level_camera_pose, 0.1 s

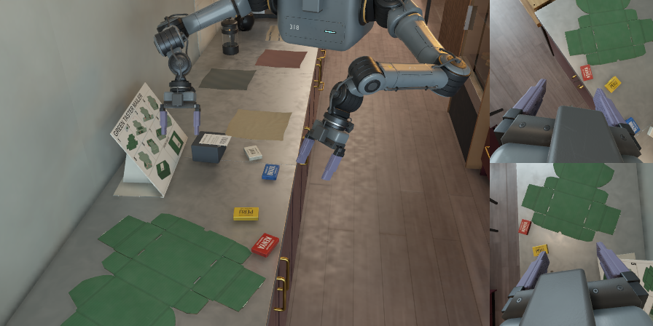R -234 752 1338, -4 87 -50, -100 0 9, 94. L 160 752 1110, -41 87 -29, -57 0 82, 94. Base. Camera 1063, -2 55 84, 100 4 0
R441688584496587450400500509094 L540688527459587471443500582094 B500500500

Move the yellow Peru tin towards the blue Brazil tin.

R441688585496587451400500509094 L540688528459587471443500582094 B499515468
